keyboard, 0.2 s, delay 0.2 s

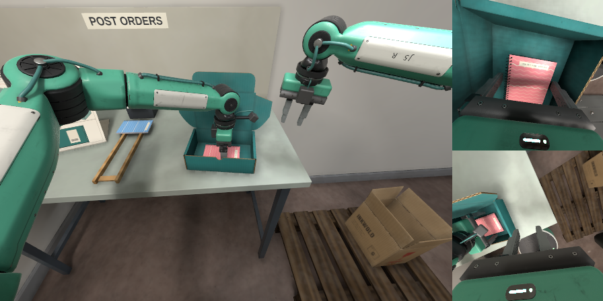R 193 279 456, -6 99 9, 97 8 -25, 36. L -2 441 490, 1 100 0, -8 0 -100, 105. Base. Head 1 41. Camera 465, 0 66 75, 100 0 0

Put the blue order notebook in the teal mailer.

L> a1 r28
